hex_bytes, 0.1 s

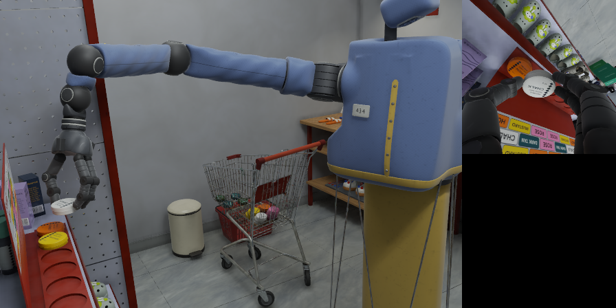R -443 391 1013, -12 94 -32, 93 -1 -36, 57, tips 0 -41 176, 15 34 178, -15 42 178. Base. Camera 1589, -2 28 96, 100 6 0

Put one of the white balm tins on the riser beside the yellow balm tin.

7AB7AD86A800800800B9A800800800800800800800800800800800800
